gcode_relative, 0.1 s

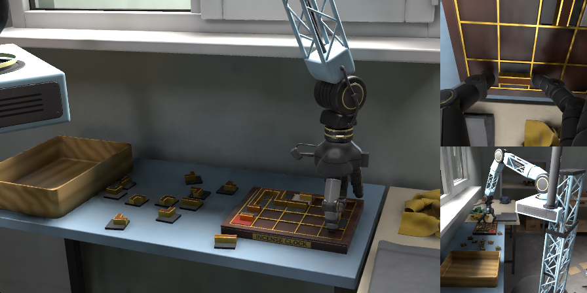R 742 -96 45, -1 -2 -100, 79 61 -2, 56, tips 0 -40 176, 30 120 161, 0 39 178, -30 121 161. Camera -61 -992 624, 47 82 -33, 86 -51 -3

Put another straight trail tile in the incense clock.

G91 G1 X0.1 Y0.0 Z3.4 A0.0 B0.0 C0.0 S56.4
M100 (index) 0.0 0.8 -1.2
